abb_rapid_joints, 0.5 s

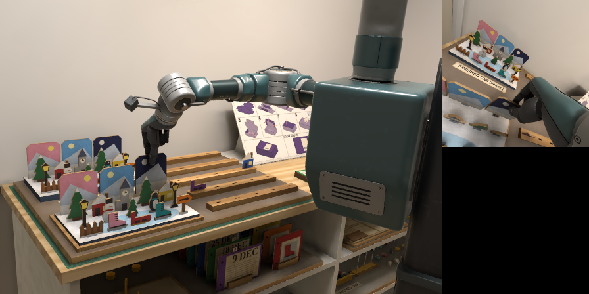R joints 90 29 -91 101 -129 95 -82, 594 -56 939, 3 -2 -100, 89 -46 4, 0, tips 15 39 124, 16 53 126, 7 44 63, -10 42 56, -22 42 51. Torso joints 639. Base. Camera -129 763 1280, 51 -82 -27, -84 -54 6
MoveAbsJ [89.6,29.3,-90.8,101.2,-129.3,95.0,-82.4], vmax, fine, tool0;
g_MoveTo 0.0;
Set_thumb [14.9,38.9,124.3];
Set_index [16.4,52.7,125.5];
Set_middle [6.8,44.4,63.4];
Set_ring [-10.4,42.2,56.4];
Set_little [-22.0,42.2,51.3];
Set_torso [638.8];
Set_base [0.0,0.0,0.0];

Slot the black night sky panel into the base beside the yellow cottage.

MoveAbsJ [89.2,29.5,-91.1,101.0,-129.9,93.8,-83.0], vmax, fine, tool0;
g_MoveTo 0.4;
Set_thumb [16.0,50.3,120.1];
Set_index [18.4,40.9,120.9];
Set_middle [6.8,44.4,63.3];
Set_ring [-10.6,42.4,56.2];
Set_little [-21.6,42.2,51.2];
